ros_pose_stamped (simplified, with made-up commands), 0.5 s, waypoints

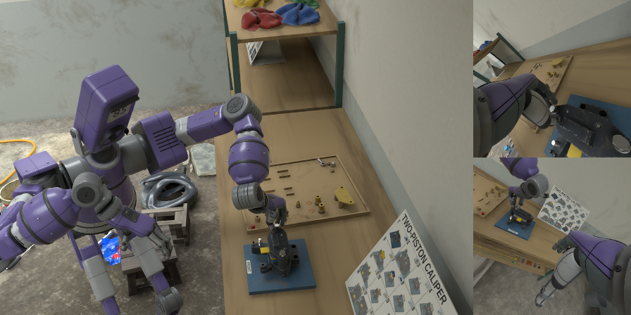R 481 -54 1089, 0 1 -100, 67 74 1, 96, tips 15 -12 123, 21 106 124, 4 106 125, -13 107 122. L 485 353 942, -3 6 -100, 37 -93 -7, 21, tips 15 -29 124, 24 -65 125, 7 -65 125, -10 -40 66. Base. Camera 1479 -371 2014, -71 43 -55, 56 83 -7
right_pose: {position: {x: 0.4814, y: -0.0544, z: 1.0893}, orientation: {x: -0.361, y: -0.932, z: -0.003, w: 0.001}}
right_gripper: {position: 0.0960}
right_thumb: {thumb_x: 0.0150, thumb_y: -0.0120, thumb_z: 0.1231}
right_index: {index_x: 0.0211, index_y: 0.1056, index_z: 0.1242}
right_middle: {middle_x: 0.0040, middle_y: 0.1063, middle_z: 0.1253}
right_ring: {ring_x: -0.0125, ring_y: 0.1067, ring_z: 0.1216}
left_pose: {position: {x: 0.4846, y: 0.3534, z: 0.9420}, orientation: {x: -0.982, y: -0.188, z: 0.008, w: 0.032}}
left_gripper: {position: 0.0213}
left_thumb: {thumb_x: 0.0152, thumb_y: -0.0285, thumb_z: 0.1240}
left_index: {index_x: 0.0238, index_y: -0.0648, index_z: 0.1250}
left_middle: {middle_x: 0.0067, middle_y: -0.0647, middle_z: 0.1249}
left_ring: {ring_x: -0.0099, ring_y: -0.0401, ring_z: 0.0656}
base: {forward: 0.0000, left: 0.0000, turn_left: 0.000}

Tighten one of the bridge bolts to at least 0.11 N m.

right_pose: {position: {x: 0.4814, y: -0.0545, z: 1.0892}, orientation: {x: -0.361, y: -0.932, z: -0.003, w: 0.001}}
left_pose: {position: {x: 0.4843, y: 0.3540, z: 0.9417}, orientation: {x: -0.981, y: -0.189, z: 0.007, w: 0.034}}
left_gripper: {position: 0.0140}
left_thumb: {thumb_x: 0.0152, thumb_y: -0.0325, thumb_z: 0.1240}
left_index: {index_x: 0.0238, index_y: -0.0608, index_z: 0.1250}
left_middle: {middle_x: 0.0067, middle_y: -0.0607, middle_z: 0.1248}
left_ring: {ring_x: -0.0099, ring_y: -0.0399, ring_z: 0.0658}
